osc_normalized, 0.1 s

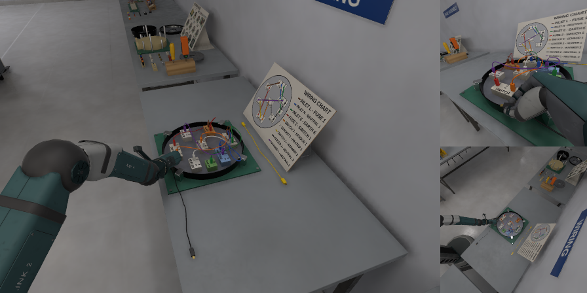R 737 -329 58, 71 21 -67, 29 -96 0, 2, tips 15 35 124, 16 60 125, 6 45 64. Base. Camera -50 -339 766, 74 -20 -65, -26 -97 0

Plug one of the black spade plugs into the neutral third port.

[0.000, -0.001, -0.013, 0.000, 0.000, 0.000, 1.00, 0.000, 0.000, 0.000, 0.000, 0.000, 0.000, 0.000, 0.000, 0.000, 0.000, 0.000, 0.000]
